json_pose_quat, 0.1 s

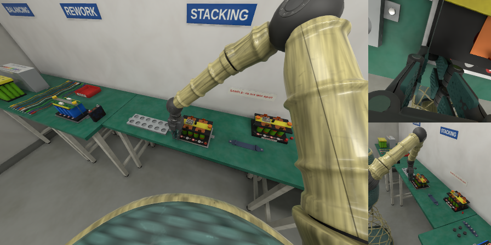R 619 142 41, 1 0 -100, -19 -98 0, 15. Camera 131 13 644, 70 12 -70, 17 -99 0
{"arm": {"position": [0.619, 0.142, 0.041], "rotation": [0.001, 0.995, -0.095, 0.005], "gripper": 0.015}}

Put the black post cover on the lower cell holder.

{"arm": {"position": [0.619, 0.142, 0.040], "rotation": [-0.003, 0.995, -0.095, 0.004], "gripper": 0.025}}
